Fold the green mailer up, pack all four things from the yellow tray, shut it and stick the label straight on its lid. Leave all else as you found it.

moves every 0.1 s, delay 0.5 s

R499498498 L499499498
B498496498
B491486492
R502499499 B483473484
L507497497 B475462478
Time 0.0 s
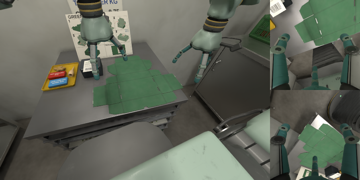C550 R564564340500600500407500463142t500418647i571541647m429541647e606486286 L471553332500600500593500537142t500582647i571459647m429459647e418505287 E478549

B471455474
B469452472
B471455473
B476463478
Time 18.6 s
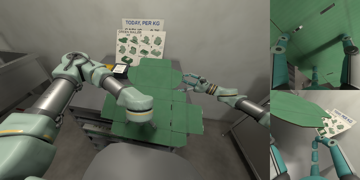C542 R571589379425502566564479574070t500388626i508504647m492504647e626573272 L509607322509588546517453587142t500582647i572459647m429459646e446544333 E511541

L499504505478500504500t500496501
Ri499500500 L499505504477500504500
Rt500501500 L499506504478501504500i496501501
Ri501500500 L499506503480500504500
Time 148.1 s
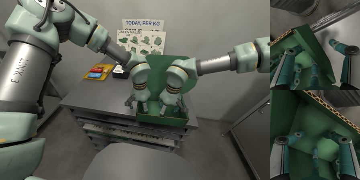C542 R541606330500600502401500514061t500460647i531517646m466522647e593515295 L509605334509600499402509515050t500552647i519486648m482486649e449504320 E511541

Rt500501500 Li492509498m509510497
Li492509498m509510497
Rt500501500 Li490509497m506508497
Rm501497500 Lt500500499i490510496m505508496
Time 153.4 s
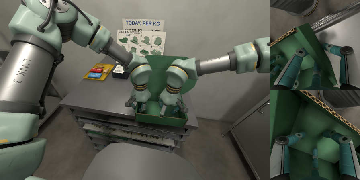C542 R541606330500600501401500514059t500462646i532515646m466521646e593515295 L508606334505600500401505513017t500531644i508504646m492504646e453504320 E511541

Ri500507502 Lt500494500m500499500
Ri500508502m501496501 Lt500494500i500499500
Ri501508502 Lt500494499
Ri501509502 Lt500494500
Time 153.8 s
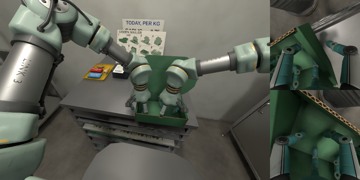C542 R541606330500600501401500514059t500462646i532515646m466521646e593515295 L508606334505600500401505513053t500543646i526487647m473486646e453504320 E511541

Ri501510502m502495501
hold
Ri502510502m502494501
Ri502509502
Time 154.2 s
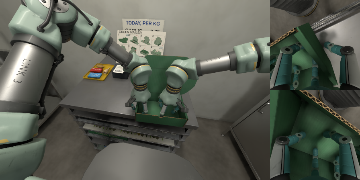C542 R541606330500600501401500514059t500462647i532516646m466521647e593515295 L508606334505600500401505513050t500536647i527485646m473484646e452504320 E511541

hold
Ri503507502 L500499500500500501500
Rm502494500 L500497499500500503500
L500496500500500504500
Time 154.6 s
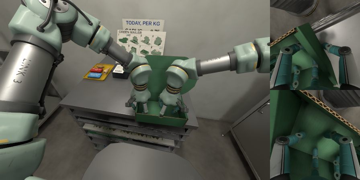C542 R541606330500600501401500514060t500462647i532518646m466521647e593515295 L508606334505600500401505513046t500531647i527485646m473484646e452504320 E511541

Ri503503502m503493500 L501495500501500504500
Ri502502502 L501496500501500503500
hold
Ri502501502
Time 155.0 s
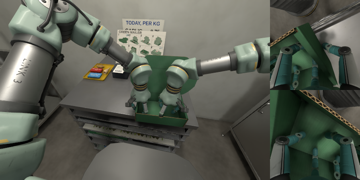C542 R541606330499600501401499514061t500462647i532522646m466520647e594515295 L508606334505600500401505513046t500531647i527485646m473484646e453504320 E511541

Ri502500502 L500500500500500501500
Ri502499502m501498500
Rm501499500
Ri502498502m500500501 L500495499
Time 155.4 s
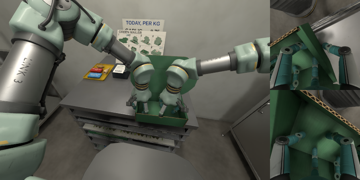C542 R541606330499600501401499514061t500462647i532524646m467517647e594515295 L508605334501600500401501513046t500531647i527485646m473484646e455502319 E511541

Ri502497502m500501500 L497480500
Ri502496502 L495465500
Rm500502501 L496453501
Ri503495502m499503501 L495454502
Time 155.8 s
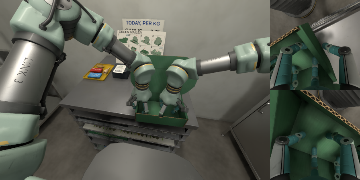C542 R541606330499600500401499514060t500462647i532524647m468515647e594515295 L508605334500600501401500513046t500531647i527485646m473484646e456502319 E511541

Ri503494502 L486468503e477491493
Ri503493502m499504501 L480486504e473502501
Ri503492502m499505501 L482501503
L490510502
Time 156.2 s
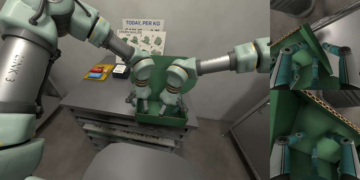C542 R541606330499600500401499515060t500462647i532524647m468516646e593515295 L507599334500600501401500513046t500531647i527485646m473484646e454500317 E511541

Ri503491502m498506501 L496514501
Ri503490501m498506501 L498516500
Ri503489501m497505501 L498516500i500502501m500503501
Li500502502
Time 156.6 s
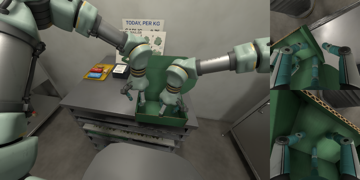C542 R541606330499600500401499515060t500462647i532524647m468516646e593515295 L502589335500600501401500513046t500531647i527485646m473484646e447495314 E511541

Ri503488501 Lm501503502
Li500502503
Lm501503502
Li499502503
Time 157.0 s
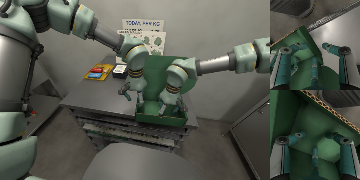C542 R541606331499600500401499515061t500462647i532523647m468519647e593516296 L501590336501600501401501513048t500531647i527483645m473483645e443497316 E511541

Rt500498500m498502501
Ri501496501 L496514500t500502500i502500503m498501502
Ri500500501 L494505500499501503500t500511500i510495503m489496502
Ri500502501m498501501 L491491500499502503500t500516500i518490503m482492501
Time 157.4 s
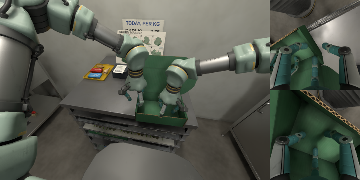C542 R541606331499600500401499514060t500462647i534516647m467520647e593516296 L502590336502600501401502514047t500531647i527484645m473484646e443497316 E511541

Ri499503501 L482481499500514502500i522490502m479492501e480498496
Ri499504501 L472475496500529502500i522492501m481494500e464498493
R503510498i499505502 L462473494501542501500i509497499m493497499e454498490
R503507498i498506502m498500501 L456475493501549501500i498501498m503500499e451497486
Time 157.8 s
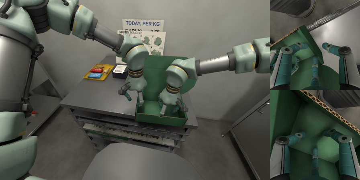C542 R541606331499600500401499514060t500462647i535512646m467520646e593516296 L502590336502600501401502514047t500532647i527484646m473484646e443497316 E511541

R503506498i498507503m498500502 L454478495500552500500i493503498m506501499e449503487
Ri498508503 L453482497500553501500e448510488
R498506506i498509502m498499502 L453487502500553501500m503501500e451513489
R492506518500502499500i498510502 L452493507500553501500e453519491
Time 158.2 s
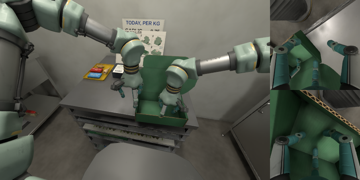C542 R541606330500600500401500514060t500462646i535512646m467520646e593515295 L495585335500600500405500532087t500547647i548474648m453475648e437496314 E511541

R486506529i498511501m498499501 L452497512500553501500e456522492
R481506536500502499500t500501500i498509501 L451502516500553501500e457527494
R479506538500502499500i497509501m495502501 L451504518500553500500e461527493
R478506537501503499500i497508501m494503502 L451505519500553500500e463528493
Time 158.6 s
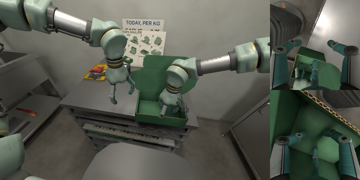C542 R541606330499600500401499514060t500462647i535512647m467520647e593515295 L480578333500600500437500578081t500547647i542476646m457476646e421496309 E511541

R478506537i497507501m494504502 L451504518500553501500e467526491
R478506536501503500500i497505501m493505502 L451504518500553501500e469527491
R483506528 L451504518500553501500e473524490
R490506517i498503501m493505501 L451505519500553501500e475521489
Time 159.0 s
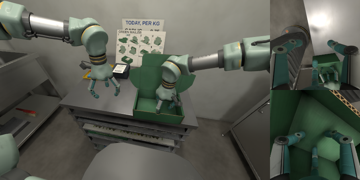C542 R537606338499600499401500515059t500461647i535518647m470517646e588517298 L465578337500600501490499600079t500547647i542476646m459476647e405503307 E511541

R496495507i499502501m493505501 L452504519500554501500e478520490
R499479501500500499500i500501501m493506501 L452504518500554501500e481519491
R500459499 L452504518500554500500e482519491
R500440496i501497499m499502500 L452504517501553500500e485517492
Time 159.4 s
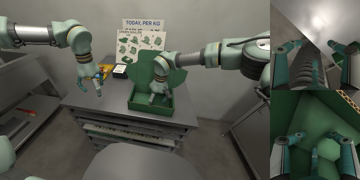C542 R530606350499600500402499518059t500462647i532522647m469517647e578521303 L449579343500600500547500588079t500547647i542476646m459476647e393512303 E511541

R505435491502497500500i501496499m503498499 L451503516501553500500e487517494
R512437487503491502500m505497499 L452503516501553501500e490514495
R523447482505484504500 L452503518501554501500e492514497
R532456478507476505500i501499500m503498500 L453504518500554501500e495511499
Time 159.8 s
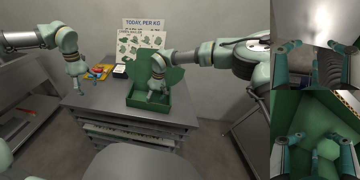C542 R529604353499600500402500519064t500462647i531524648m463522648e574522304 L433581349500600500588500547079t500547647i542476646m459476647e386518299 E511541

R538464474509472506500 L452504518500554501500
R541467473510469506500m501499500 L452503517500553501500
R536473476508473506500 L459503514500545501500
R528480481506479504500 L469502510501534500500
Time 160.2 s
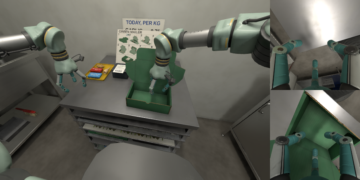C542 R531584351499600502401499514062t500462647i532520647m465521647e576510299 L418583355501600500600499491079t500547647i542476646m459476647e381524296 E511541

R520487487504485503500 L478501508501525500500
R516490490504489502500 L483501506500519500500
R515491491503490502500 L485500505500517501500
R515492491503490502500 L487500505500517501500e509489506
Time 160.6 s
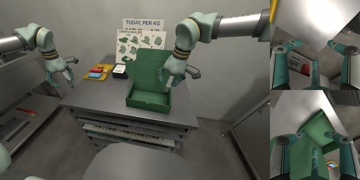C542 R542573343491599510402492483060t500462647i533519647m467519647e593503287 L402584361500600500578500438079t500547647i542476646m459476647e378527295 E511541

R519491489503488503500 L488499504501515501500e513477505
R529487486506482504500 L491498502e512478504
R540484482508476505500 L495497500501505500500
R548481479509471506500
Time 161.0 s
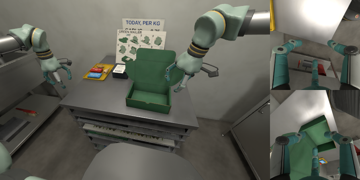C542 R548568339485598513407490465060t500462647i533519647m467519647e604503280 L394585365501600500557500418079t500547647i542476646m459476647e379527295 E511541

R551481477510469507500
R552481477510468507500
R552481478510468507500
R552481478510468507500e526517467
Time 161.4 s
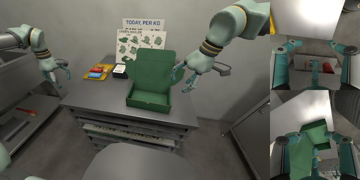C542 R555565336480597515414489451060t500462647i533519647m467519647e611504274 L391586366500600500544500410079t500547647i542476646m459476647e381522296 E511541

R552480478510467507500
R551480478511467507500
R546482480510470506500
R532488486507479504500
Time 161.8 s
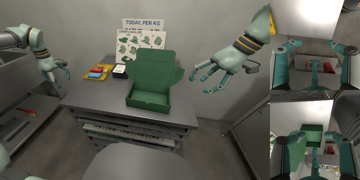C542 R570559330467593516436490424060t500462647i533519647m467519647e625510261 L390585366500600500543500410079t500547647i542476646m459476647e381521296 E511541

hold
R506497496
hold
hold
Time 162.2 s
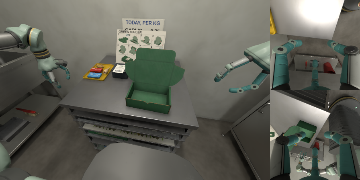C542 R586553323455588512467496406060t500462647i533519647m467519647e633515250 L390585366500600500543500410079t500547647i542476646m459476647e381521296 E511541

hold
hold
hold
L500498498
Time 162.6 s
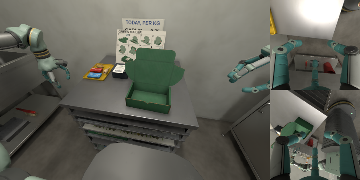C542 R592551320451587510480500402060t500462647i533519647m467519647e634517247 L390585366500600500543500410079t500547647i542476646m459476647e381521296 E511541

hold
hold
R501499499
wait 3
R500499498 B500504496
B500512487
B499523474
B499534463
B500543453
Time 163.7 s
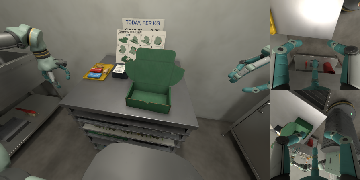C542 R593550320451587510480500402060t500462647i533519647m467519647e635517247 L390585366500600500543500410079t500547647i542476646m459476647e381521296 E511541

B500551444
B501557437
R500500500 B501561432
B501563429
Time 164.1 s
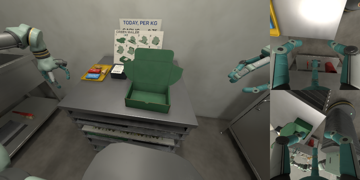C542 R592551320451586510480500402060t500462647i533519647m467519647e633517247 L390585366500600501543501410079t500547647i542476646m459476647e379521296 E511541

B501564429
B502563431
B501559435
B501553441
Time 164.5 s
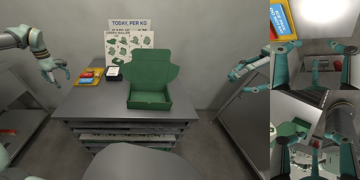C542 R592550320451587510480500402060t500462647i533519647m467519647e634517248 L390585366500600501543500410079t500547647i542476646m459476647e381521296 E511541

B500546449
B500537458
B500527469
B500517481
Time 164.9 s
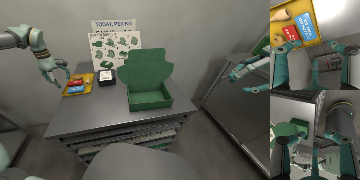C542 R593550321451587510480500402060t500462647i533519647m467519647e635517248 L390585366500600501543500410079t500547647i542476646m459476647e381521296 E511541

hold
hold
hold
hold
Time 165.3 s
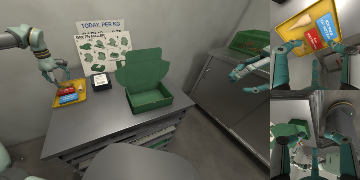C542 R593550320451587510480500402060t500462647i533519647m467519647e636517247 L391586366500600500543500410079t500547647i542476646m459476647e383521296 E511541

hold
hold
hold
hold
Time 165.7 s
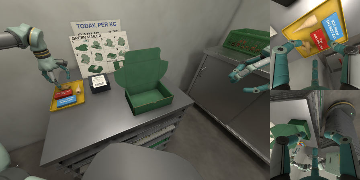C542 R593551320451587510480500402060t500462647i533519647m467519647e635517247 L391585366500600500543500410079t500547647i542476646m459476647e382521296 E511541

hold
L497514495e495513501
L493529493e489525499
L491539492e486532497
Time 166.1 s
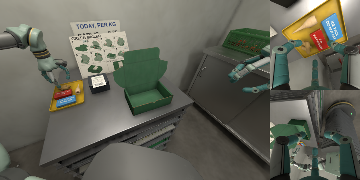C542 R593551320451587510480500402060t500462647i533519647m467519647e635517247 L390585366500600500543500410079t500547647i542476646m459476647e381521296 E511541

L492537493500501500500e489530500
L495531495e492527501
L498525497e496522504
L499516501e499517504
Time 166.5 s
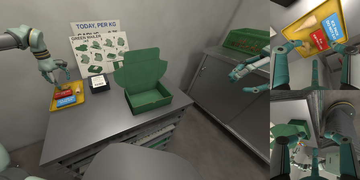C542 R593551320451587510480500402060t500462647i533519647m467519647e634517247 L390587366500600500543500410079t500547647i542476646m459476647e380521296 E511541

L498510504e503511508
L498507504e504507508
L499508502e503506506
L500506500
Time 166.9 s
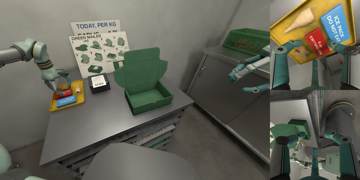C542 R593551320451587510480500402060t500462647i533519647m467519647e635517247 L387599364500600500542500409079t500547647i542476646m459476647e377531294 E511541

hold
hold
hold
hold
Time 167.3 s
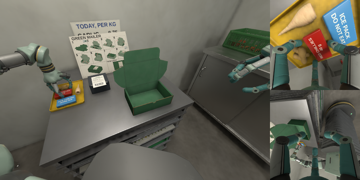C542 R593551320451587510480500402060t500462647i533519647m467519647e635517247 L387603365500600500542500409080t500547647i542476646m459476647e376536296 E511541

Lt500495500i495502500m504502500
hold
Lt500495500i496502500m504502500
Lt500495500i496503500m504503500
Lt500500499i496503500m504503500
Lt500501500i501500500m504503500
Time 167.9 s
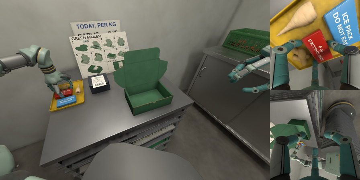C542 R593551320451587510480500402060t500462647i533519647m467519647e635517247 L387605365500600500542500409080t500547647i542476646m459476647e376537296 E511541

Li501500500m504503500
Lt500499500i499501500m501501500
Lt500494499i494504499m505503499
Lt500490498i489507498m509506497
Lt500488498i487508497m512508496
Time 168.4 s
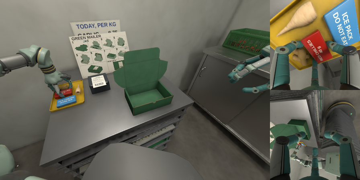C542 R593551320451587510480500402060t500462647i533519647m467519647e635517247 L387605365500600500542500409070t500544647i536478646m463478647e376537296 E511541

Li490507498
Lt500486498i493508498m508509498
Lt500487498i496508499m505509499
Li496509499m504509499
hold
